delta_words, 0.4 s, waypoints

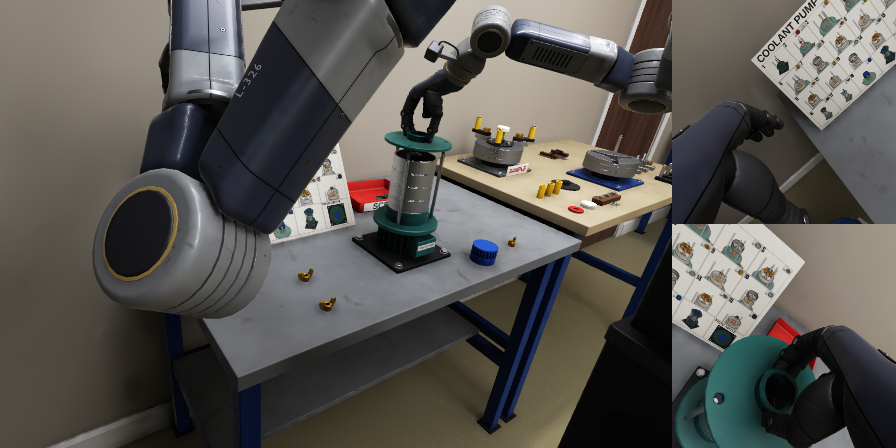R 196 208 906, 0 100 0, -54 -1 84, 41, tips 15 19 124, 25 75 125, 6 76 125, -10 43 56, -22 42 51. L -162 155 590, 0 100 0, 41 0 -91, 96, tips 15 12 123, 21 -106 124, 4 -106 125, -13 -107 122, -28 -104 102. Base. Camera 491, 4 43 90, 100 -8 0

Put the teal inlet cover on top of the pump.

R right 1 down 17 cw 1 close 15t505545482i496476493m499478492r500500500l501500500 L near 1 tipaway 0 B500500500
